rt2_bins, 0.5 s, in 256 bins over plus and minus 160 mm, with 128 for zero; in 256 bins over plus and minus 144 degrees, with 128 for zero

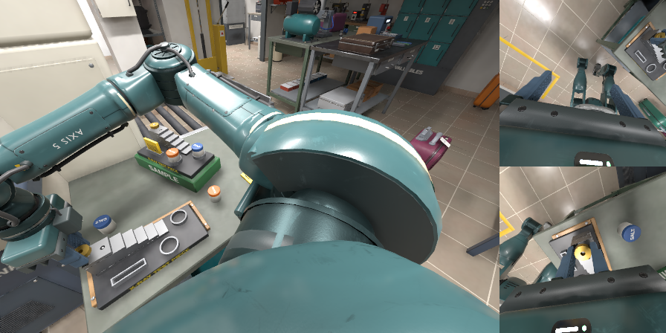R 436 -67 92, 1 -1 -100, 81 -59 1, 28. L 307 173 296, 0 0 -100, 0 -100 0, 110. Base. Head -65 43. Camera 64 -75 470, 30 -66 -69, -91 -42 0

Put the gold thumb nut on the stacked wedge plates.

0 128 128 125 128 128 123 209 128 128 128 128 128 128 0 128 128 128 128 128
